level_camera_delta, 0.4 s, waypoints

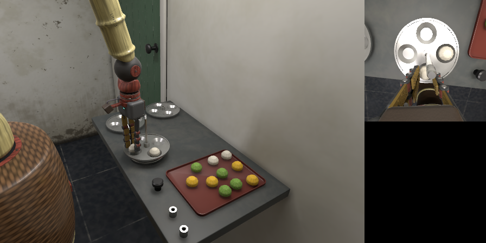R -157 497 718, 0 100 0, 66 0 -75, 31. Base. Camera 1323, 2 49 87, 100 -4 0

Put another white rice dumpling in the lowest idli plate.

R502507497500500500514 B500500500
